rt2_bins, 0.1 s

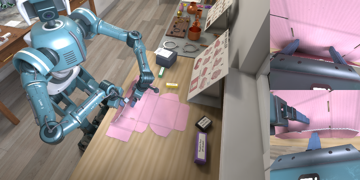R 391 -73 48, 13 31 -94, 6 -95 -30, 0. L 441 18 17, -34 0 -94, 0 -100 0, 103. Base. Camera 736 -616 862, -29 61 -74, 93 37 -5

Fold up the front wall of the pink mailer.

0 129 127 127 128 128 128 254 128 128 128 128 128 128 14 128 128 128
